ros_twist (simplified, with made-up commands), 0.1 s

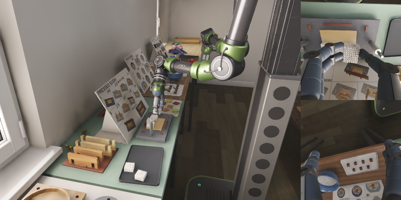R 195 -542 1009, 0 0 -100, 16 99 0, 126, tips 0 -75 146, 12 74 147, -12 74 147. L 409 92 927, 0 1 -100, 5 100 1, 27, tips 0 23 145, 12 -21 147, -12 -22 146. Base. Camera 198 1061 1428, 23 -88 -41, -97 -25 0

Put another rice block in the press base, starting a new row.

right_twist: {linear: {x: 0.001, y: -0.003, z: -0.002}, angular: {x: 0.00, y: 0.00, z: 0.00}}
right_gripper: {position: 0.126}
right_thumb: {thumb_x: 0.000, thumb_y: 0.000, thumb_z: 0.000}
right_index: {index_x: 0.000, index_y: 0.000, index_z: 0.000}
right_middle: {middle_x: 0.000, middle_y: 0.000, middle_z: 0.000}
left_twist: {linear: {x: -0.006, y: -0.147, z: -0.138}, angular: {x: -0.02, y: -0.02, z: 0.13}}
left_gripper: {position: 0.012}
left_thumb: {thumb_x: 0.000, thumb_y: 0.000, thumb_z: 0.000}
left_index: {index_x: 0.000, index_y: 0.000, index_z: 0.000}
left_middle: {middle_x: 0.000, middle_y: 0.000, middle_z: 0.000}
cmd_vel: {linear: {x: 0.000, y: 0.000}, angular: {z: 0.00}}
